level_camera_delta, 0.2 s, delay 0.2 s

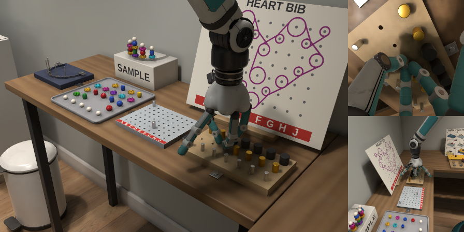R 114 439 701, 0 100 0, 77 0 -63, 5, tips 0 -11 147, 112 -37 130, 6 8 148, -6 8 148, -112 -36 129. Base. Camera 1280, 0 47 88, 100 1 0

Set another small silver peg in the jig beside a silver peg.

R494481504500500500495t500503498i495502505m498498497r502498498l508503507 B500500500
